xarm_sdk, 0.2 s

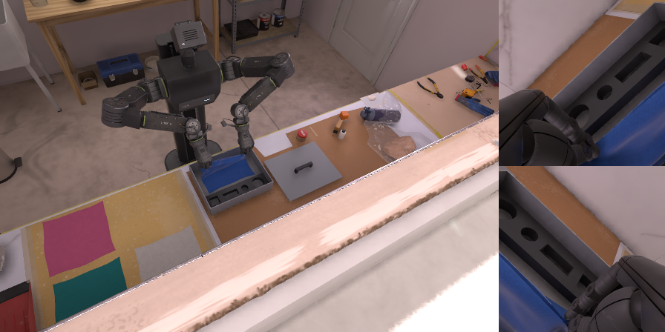R 489 -94 126, 0 3 -100, 100 7 0, 0, tips 11 36 103, 18 41 105, 2 43 106, -11 38 102, -23 40 91. L 487 83 120, 0 -4 -100, -100 4 0, 0, tips 13 -42 103, 18 -40 105, 3 -40 104, -11 -38 102, -24 -40 92. Base. Camera 1217 -342 1248, -47 31 -83, 45 89 7
right.set_servo_cartesian([488.7, -94.1, 125.9, 179.7, -2.0, 93.9])
right.set_gripper_position(0)
right.move_thumb(10.8, 36.4, 103.0)
right.move_index(18.4, 41.5, 105.3)
right.move_middle(2.1, 42.6, 105.8)
right.move_ring(-11.0, 37.9, 102.4)
right.move_little(-22.7, 39.9, 91.3)
left.set_servo_cartesian([486.8, 83.1, 119.7, -179.9, -2.0, -92.3])
left.set_gripper_position(0)
left.move_thumb(12.9, -41.6, 102.6)
left.move_index(18.4, -39.7, 104.7)
left.move_middle(3.1, -39.9, 104.2)
left.move_ring(-10.6, -38.5, 102.4)
left.move_little(-23.6, -39.7, 91.8)
base.move(0.0, 0.0, 0.0)

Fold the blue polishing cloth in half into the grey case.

right.set_servo_cartesian([477.6, -94.2, 108.3, 179.9, -1.9, 94.0])
right.move_thumb(18.8, 71.6, 78.4)
right.move_index(15.0, 19.2, 92.2)
right.move_middle(4.1, 29.6, 97.7)
right.move_ring(-10.9, 37.8, 102.3)
right.move_little(-22.6, 39.8, 91.3)
left.set_servo_cartesian([473.7, 84.1, 103.2, -180.0, -1.9, -92.3])
left.move_thumb(18.9, -74.4, 78.3)
left.move_index(14.7, -18.1, 92.5)
left.move_middle(4.5, -29.3, 98.4)
left.move_ring(-10.6, -38.4, 102.4)
left.move_little(-23.5, -39.7, 91.8)
base.move(0.0, 0.2, 0.0)
